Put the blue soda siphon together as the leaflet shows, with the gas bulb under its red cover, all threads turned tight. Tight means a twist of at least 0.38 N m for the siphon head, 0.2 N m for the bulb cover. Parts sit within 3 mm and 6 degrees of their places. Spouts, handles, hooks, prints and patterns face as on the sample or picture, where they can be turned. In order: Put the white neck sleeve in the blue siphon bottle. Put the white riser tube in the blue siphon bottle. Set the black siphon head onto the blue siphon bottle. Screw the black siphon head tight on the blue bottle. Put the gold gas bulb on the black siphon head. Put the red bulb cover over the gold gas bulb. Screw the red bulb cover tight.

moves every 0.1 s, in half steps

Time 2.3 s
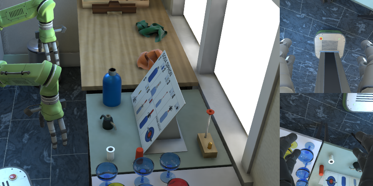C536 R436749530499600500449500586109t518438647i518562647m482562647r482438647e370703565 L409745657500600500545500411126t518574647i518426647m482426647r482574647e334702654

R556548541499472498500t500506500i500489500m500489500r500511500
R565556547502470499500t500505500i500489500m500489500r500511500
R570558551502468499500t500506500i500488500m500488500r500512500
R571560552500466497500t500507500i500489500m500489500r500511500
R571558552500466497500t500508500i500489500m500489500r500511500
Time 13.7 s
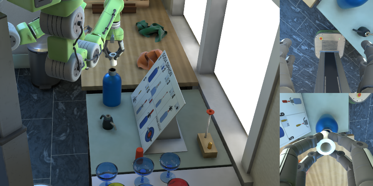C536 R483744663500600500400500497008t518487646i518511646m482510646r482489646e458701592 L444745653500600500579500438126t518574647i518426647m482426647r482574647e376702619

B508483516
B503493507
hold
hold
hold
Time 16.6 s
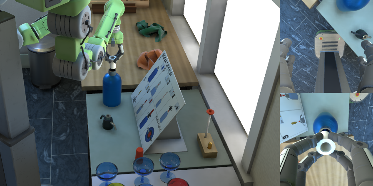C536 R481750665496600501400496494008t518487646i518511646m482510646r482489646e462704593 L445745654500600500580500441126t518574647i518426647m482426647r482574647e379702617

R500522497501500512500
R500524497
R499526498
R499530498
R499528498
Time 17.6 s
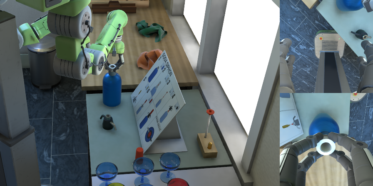C536 R481761665493600501400493494008t518487646i518511646m482510646r482489646e463709592 L445745654500600500580500441126t518574647i518426647m482426647r482574647e379702617

R499500498
hold
hold
L499504498508500497500
L499512498514498492500
Rt500499500i500501500m500501500 L498518497522498487500
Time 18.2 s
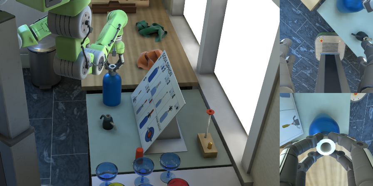C536 R481762665493600501400493494008t518487646i518511646m482510646r482489646e463709592 L445746654501600503581501441126t518574647i518426647m482426647r482574647e377704616

Rt500498500i500502500m500502500r500498500 L496522498529498482500
Rt500497500i500502500m500503500r500497500 L496526498533498481500
R499496498t500497500i500503500m500503500r500496500 L496528498533496481500
R499484498500500493500t500495500i500507500m500507500r500492501 L497528500533498481500
R500468497498500487500t500490500i500512500m500512500r500485501 L497528500534498483500
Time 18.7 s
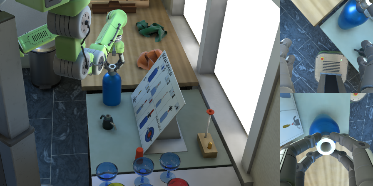C536 R481760665495600501400495494016t518483647i518515647m482514646r482485646e462709592 L444753655517593533583505444126t518574647i518426647m482426647r482574647e363713610

R514456488497498490500t500486500i500515500m500517500r500479500 L497526500534500483500
R533450474498494494500t500490500m500516500r500482500 L497528500534500483500
R560456457499492498500m500509500r500492500 L499530498534500483500
R580464446500490500500m500502500r500501500 L502528499534502483500
R588468440500488500500 L500528500534502483500
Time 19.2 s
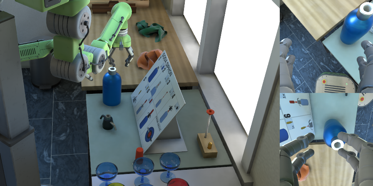C536 R490750659500600500401500490043t518470647i518529647m482532646r482466646e465705588 L444759656528577557584510446126t518574647i518426647m482426647r482574647e350717611

R589468439500488500500 L500532500536502485500
R588468438499488498500 L500532500534504486500
R588468438497488500500 L498532501534504486500
R588468440497490500500 L498532501537504486500
R589470439499490498500 L500532503535506487500
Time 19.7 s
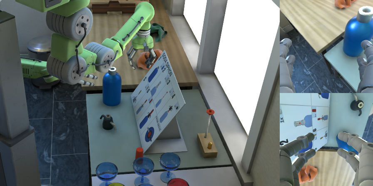C536 R516741642499600500402499478044t518470647i518530647m482531646r482469646e472699583 L445768657539549578584517448126t518574647i518426647m482426647r482574647e346720616

R588474438499488498500 L502532503535506487500
R590476436499488498500 L502534503536508489500
R590480436500488500500 L502534503536508489500
R590486436500490500500 L502534503535510490500
R590490436499490498500 L505534504534512493500
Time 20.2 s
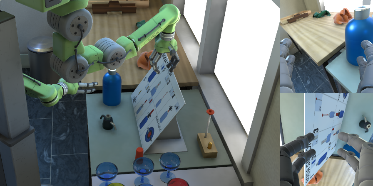C536 R541736627499600500405499468044t518470647i518530647m482530646r482469646e483692580 L446776659548518586582526449126t518574647i518426647m482426647r482574647e351726617

R591494435500488497500 L505536504534514493500
R590498436500488497500e550478487 L506536505533518494500e523510494
R589502435499490498500 L507536507531522495500e541516481
R587506436499490498500 L511534509528524498500e541512481
R589508435500488497500 L513530508522530499500
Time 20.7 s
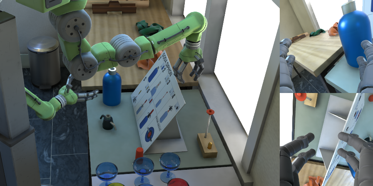C536 R565736610499600500409499459044t518470647i518530647m482530646r482469646e497687577 L449785660562491578574538445126t518574647i518426647m482426647r482574647e361730614

R587514436500488497500 L513528508512534504500
R585518437500490497500 L515522507503538505500
R580532441499490498500 L516516506496538505500
R574548445500488497500 L515510504489536505500
R554564462500490497500 L513504505483534504500
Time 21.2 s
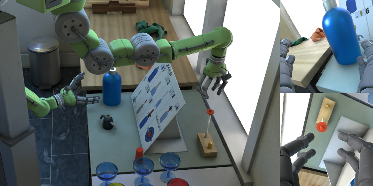C536 R588744594498600500414498449044t518470647i518530647m482530646r482469646e514683573 L454790662584492554552541425126t518574647i518426647m482426647r482574647e363731609

R533570477500492497500 L513502505480532502500
R513558491499494496500 L513500505477530502500
R502538499499496496500 L512498504475530503500
R495518503 L510496503472528502500
L511496502471526501500
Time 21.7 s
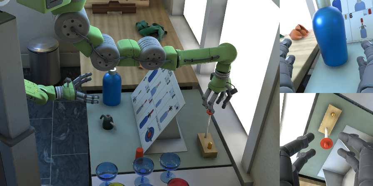C536 R593757591500600499417499445044t518470647i518530647m482530646r482469646e518686572 L458791663595503531529524407126t518574647i518426647m482426647r482574647e365730606

L514494502471524501500
R497500500 L514494502471524501500
L508496501476520500500
R497498500 L506496501481514501500
hold
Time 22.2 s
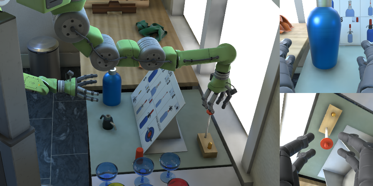C536 R593757592500600499416500445044t518470647i518530647m482530646r482469646e518686572 L461790663599508512512501401126t518574647i518426647m482426647r482574647e370730610

L500496500497502500500
hold
hold
L497500500
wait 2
R496496501
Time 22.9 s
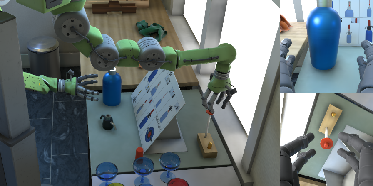C536 R593757592500600499416500445044t518470647i518530647m482530646r482469646e518686572 L462790663599508511511500401126t518574647i518426647m482426647r482574647e370730611

hold
hold
hold
R496508501
R496520501
R496536501
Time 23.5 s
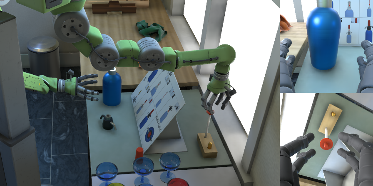C536 R592758592500600499416500445044t518470647i518530647m482530646r482469646e518687572 L462790663599508511511500401126t518574647i518426647m482426647r482574647e370730611

R496546501503500500500
R497548500
R497540500
R497528500499500498500
R497518500
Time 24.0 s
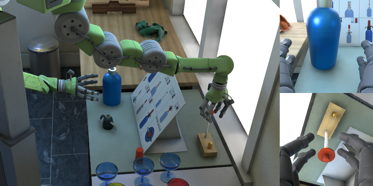C536 R592771592499600500416500445044t518470647i518530647m482530646r482469646e520689573 L462790663599508511511500401126t518574647i518426647m482426647r482574647e370730611

R497508500
hold
hold
hold
Rt500505500i500495500m500495500r500504500
hold
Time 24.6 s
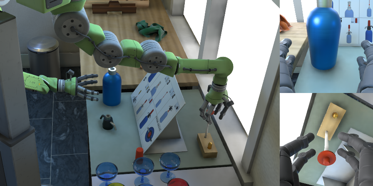C536 R592772592500600500416500445044t518470647i518530647m482530646r482469646e520689573 L462790663599508511511500401126t518574647i518426647m482426647r482574647e370730611

Rt500505500i500495500m500495500r500504500
Rt500505500i500495500m500495500r500504500
Rt500505500i500495500m500495500r500504500
Rt500505500i500495500m500495500r500504500
Rt500505500i500495500m500495500r500504500
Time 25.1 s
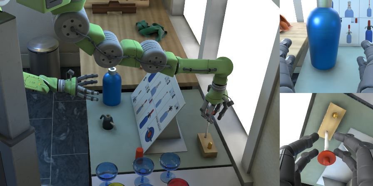C536 R592772592500600500416500445026t518480647i518521647m482522646r482476646e520689573 L462790663599508511511500401126t518574647i518426647m482426647r482574647e370730611

Rt500505500i500495500m500495500r500504500
Rt500505500i500495500m500495500r500504500
Rt500505500i500495500m500495500r500504500
Rt500505500i500495500m500495500r500504500
Rt500505500i500495500m500495500r500504500
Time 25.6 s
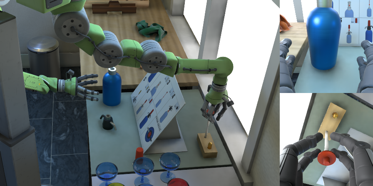C536 R592772592500600500416500445011t518487647i518514647m482515646r482482646e520689573 L462790663599508511511500401126t518574647i518426647m482426647r482574647e370730611

Rt500505500i500495500m500495500r500504500
Rt500505500i500495500m500495500r500504500
Rt500505500i500495500m500495500r500504500
Rt500504500i500495500m500495500r500504500
Rt500501499i500498499m500498499r500501499
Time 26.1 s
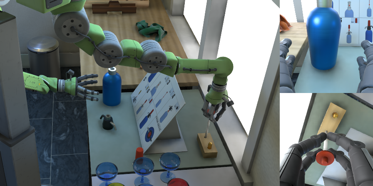C536 R592772592500600500416500445000t518494647i518508647m482509647r482486647e520689573 L462790663599508511511500401126t518574647i518426647m482426647r482574647e370730611

Rt500504498i500493497m500494497r500506498
Rt500503498i500495497m500495497r500505498
hold
hold
R496482501
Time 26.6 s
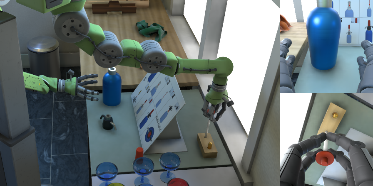C536 R592772592500600500416500445000t518495646i518507646m482508646r482486646e520689573 L462790663599508511511500401126t518574647i518426647m482426647r482574647e370730611

R496466501
R497450500
R497440500500498500500e497480500
R496428501500492500500e497472500 Le500500500
R496418501500484500500
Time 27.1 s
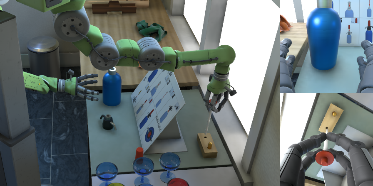C536 R592757592500600500419500442000t518495646i518507646m482508646r482486646e518686572 L462790663599508511511500401126t518574647i518426647m482426647r482574647e370729611

R492406503501478502500t500502499
R492392506501474502500
R487388509498472501500
R483388514498472501500i500497499e497456510
R477390519498472501500e495460511
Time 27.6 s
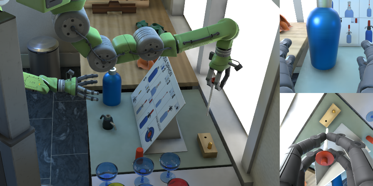C536 R590730594500600500434500424000t518494646i518507646m482508646r482486646e516676573 L462790663599508511511500401126t518574647i518426647m482426647r482574647e370730611

R471392525498472501500e493458515 Le500500500
R465398534501472502500i500496498e490454517
R458406542501472502500e485454520 Le502502503
R450414550498472501500e478454525 Le502502503
R441428559498472501500e474466528
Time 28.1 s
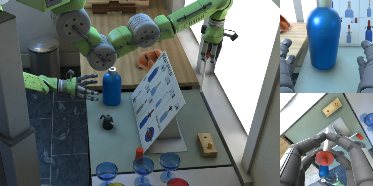C536 R580706605501600500455500411000t518494646i518507646m482508646r482486646e511666577 L462790663599508511511500401126t518574647i518426647m482426647r482574647e370730611

R434442569500472503500
R427456574500474503500
R422476577500474503500e460492533
R422488580500472500500
R421500583500472500500
